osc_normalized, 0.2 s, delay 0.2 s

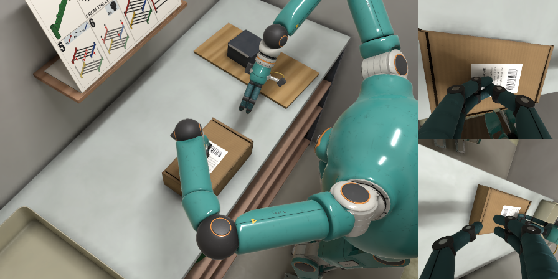R 430 -76 173, 14 52 -84, -13 85 51, 19, tips 0 -19 145, 12 17 146, -12 17 146. L 499 126 109, -4 -28 -96, -23 -93 28, 0, tips 0 2 141, 12 -1 144, -12 -1 144. Base. Camera 228 743 1195, 21 -53 -82, -93 -37 0

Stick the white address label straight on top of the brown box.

[0.000, 0.000, 0.000, 0.000, 0.000, 0.000, 0.70, 0.000, 0.000, 0.000, 0.000, 0.000, 0.000, 0.000, 0.000, 0.000, -0.025, -0.092, -0.027, 0.033, -0.012, -0.001, 1.00, 0.000, 0.000, 0.000, 0.000, 0.000, 0.000, 0.000, 0.000, 0.000, 0.000, 0.000, 0.000]
